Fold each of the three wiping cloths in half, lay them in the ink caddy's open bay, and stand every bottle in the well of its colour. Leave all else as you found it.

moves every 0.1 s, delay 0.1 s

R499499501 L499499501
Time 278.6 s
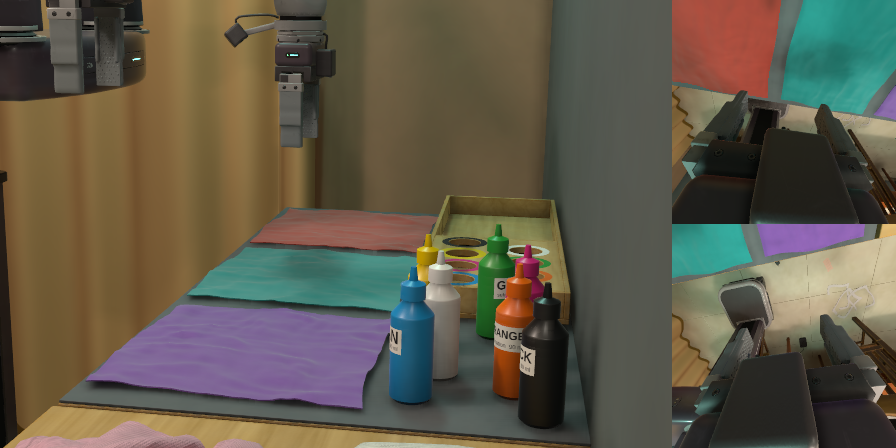C512 R432524516500600500484500401094e404414552 L485547589500600500483500401094e450441623

B504504500
B513513500
B522522500
B525525500
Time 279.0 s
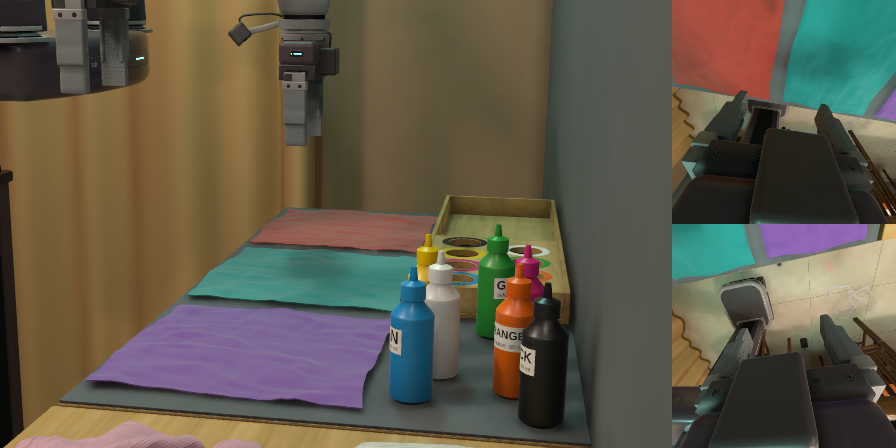C512 R435524518501600500483500401094e407414554 L488547591501600500483500401094e452441625

B520520500
hold
hold
hold
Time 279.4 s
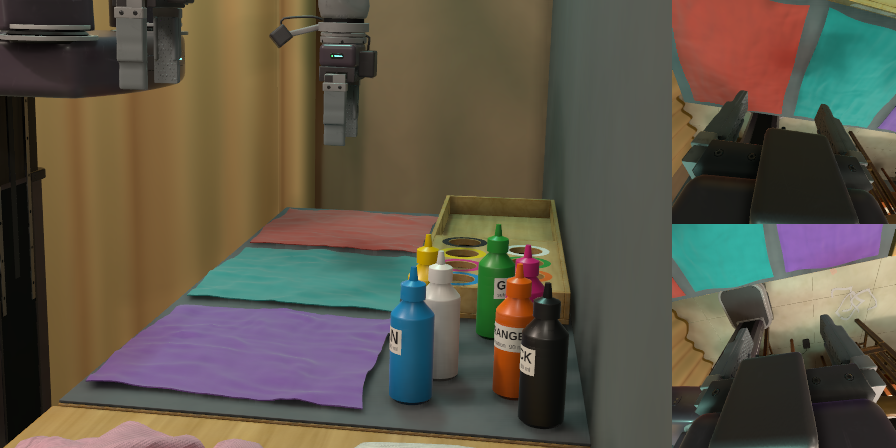C512 R446524526499600499484499401094e416414561 L499548599499600499483499401094e462441632

hold
hold
hold
hold
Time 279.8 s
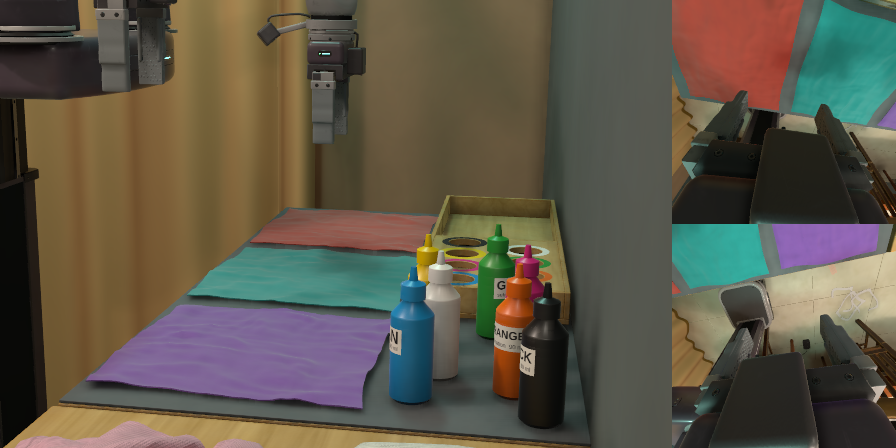C512 R443524524500600500484500401094e416414560 L496547597500600500483500401094e461441631

hold
hold
R502502506500497500500 L499500504500503500500
R509505515500493500495 L501502510500507500495
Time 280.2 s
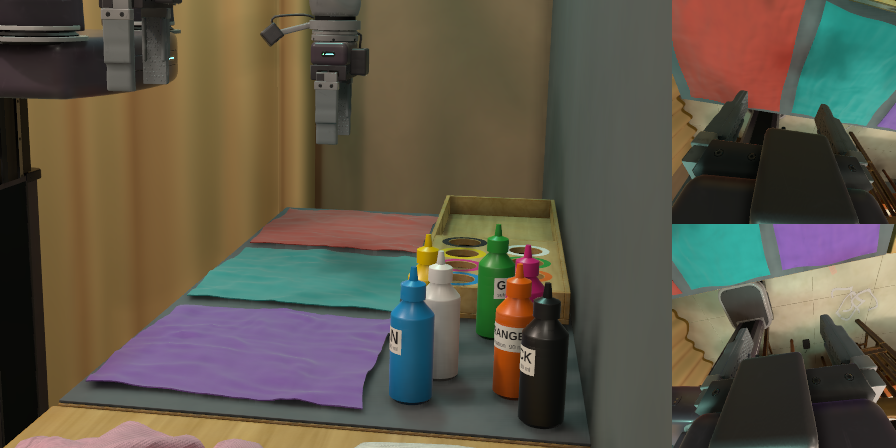C512 R444524524500600500484500401094e416414560 L496547597500600500483500402094e461441631

R515509524500488500500 L503504515500512500500
R518512529500485500494 L503505517500515500500
R518513530500484500500 L503505518500516500500
R518513529500484499497 L502504517500516500494
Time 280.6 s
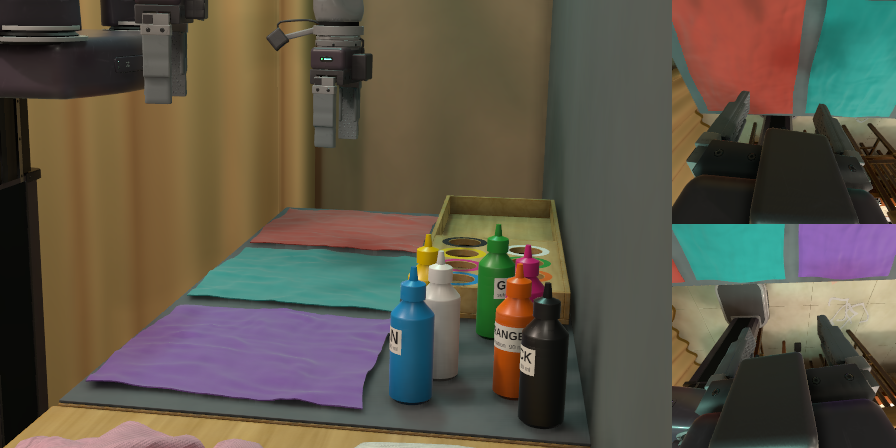C512 R449528532499600500499500400087e420415562 L498549602500600500468500405089e463440633

R519513530500483499500 L502504517500516500500
R519513530500483499497 L502505518500516500497
R519513531501484499500 L503505519500516500500
R519513531501484499497 L503505518500516500497
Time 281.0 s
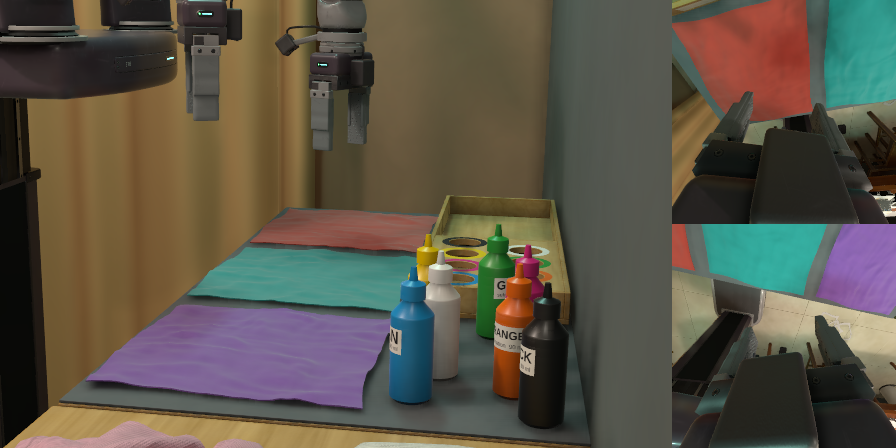C512 R459535546500600499527499404081e427418565 L499552610500600500443500418080e465440636

R520513530500484499500 L503505518500516500500
R520513530500483500497 L502505518500516500497
R519513530501483500500 L503505518500516499500
R519513530501484499497 L503505517500516499497
